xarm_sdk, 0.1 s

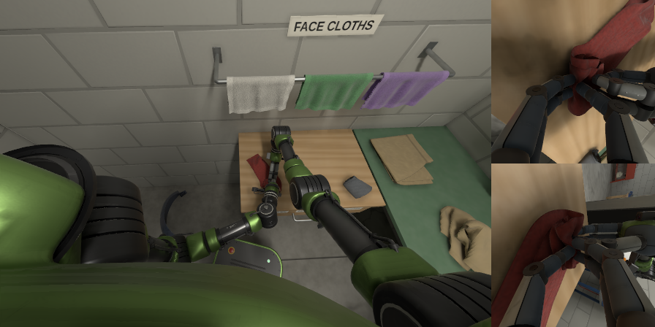R 485 -23 836, -85 -5 -52, -52 -3 85, 0, tips 0 -5 145, 12 7 146, -12 6 147. L 443 -29 823, 50 -1 -87, 87 -3 50, 1, tips 0 13 145, 12 -5 148, -12 -6 147. Base. Head 14 60. Camera 98 16 1637, 48 12 -87, 24 -97 0
right.set_servo_cartesian([485.4, -23.3, 836.3, 121.5, -0.1, -86.8])
right.set_gripper_position(0)
right.move_thumb(0.0, -5.4, 145.2)
right.move_index(11.5, 6.7, 146.4)
right.move_middle(-11.5, 6.5, 147.1)
left.set_servo_cartesian([442.8, -28.9, 822.5, 149.9, -0.2, 88.3])
left.set_gripper_position(5)
left.move_thumb(0.0, 12.7, 145.0)
left.move_index(11.5, -4.9, 147.7)
left.move_middle(-11.5, -5.6, 147.2)
base.move(0.0, 0.0, 0.0)
head.move(13.9, 60.0)

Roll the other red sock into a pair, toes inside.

right.set_servo_cartesian([482.3, -23.0, 840.5, 121.3, -0.1, -86.8])
right.set_gripper_position(130)
right.move_thumb(0.0, -20.4, 145.2)
right.move_index(11.5, 19.7, 146.4)
right.move_middle(-11.5, 19.5, 146.1)
left.set_servo_cartesian([442.9, -28.4, 821.2, 150.0, -0.2, 88.3])
left.set_gripper_position(0)
left.move_thumb(0.0, -15.4, 129.6)
left.move_index(11.5, 18.7, 134.2)
left.move_middle(-11.5, 17.1, 134.5)
base.move(0.1, 0.0, 0.0)
